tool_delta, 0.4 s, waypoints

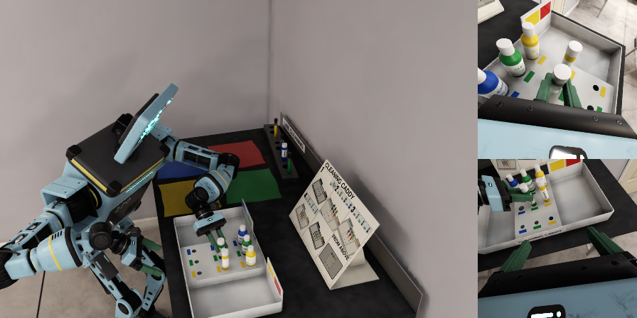R -291 1063 1085, 76 63 13, 17 0 -99, 110. L -85 1130 1213, 44 57 -69, -84 0 -54, 23. Base. Camera 1216, -1 53 85, 100 2 0

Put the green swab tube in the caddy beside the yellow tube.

R500500500 L496500503500499500514 B500500500
